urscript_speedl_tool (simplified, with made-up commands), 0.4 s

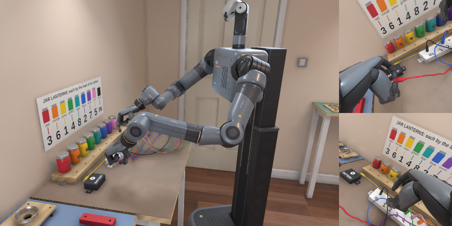R -223 459 1120, -12 96 -24, -99 -12 2, 13, tips 24 25 124, 25 66 125, 6 44 75, -13 40 66. L -209 517 884, 3 99 16, 99 -1 -11, 0, tips 17 -35 107, 25 -56 109, 6 -45 63, -14 -42 56. Base. Camera 617, 0 31 95, 100 -1 0

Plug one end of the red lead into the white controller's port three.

right: speedl(in_tool([0.137, -0.111, -0.027, 0.05, 0.67, 0.03]), a=5)
right: rq_move(220)
right: set_thumb([0.000, 0.000, 0.000])
right: set_index([0.000, 0.000, 0.000])
right: set_middle([0.000, 0.000, 0.000])
right: set_ring([0.000, 0.000, 0.000])
left: speedl(in_tool([0.100, 0.056, -0.024, -0.02, 0.53, -0.44]), a=5)
left: rq_move(255)
left: set_thumb([0.000, 0.000, 0.000])
left: set_index([0.000, 0.000, 0.000])
left: set_middle([0.000, 0.000, 0.000])
left: set_ring([0.000, 0.000, 0.000])
set_base([0.000, 0.000, 0.000])
